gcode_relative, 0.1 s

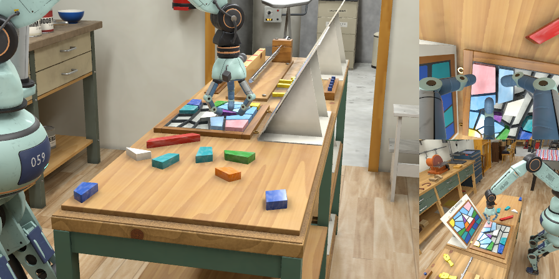R 497 271 70, 4 -1 -100, -93 36 -4, 47, tips 0 -34 138, 27 15 135, -27 15 135. Base. Camera 855 -1368 519, -23 93 -30, 97 25 0

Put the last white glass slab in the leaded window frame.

G91 G1 X-14.1 Y-21.3 Z0.1 A0.1 B0.4 C-1.2 S39.8
M100 (index) 2.6 0.8 -0.3
M100 (middle) -2.6 0.8 -0.3
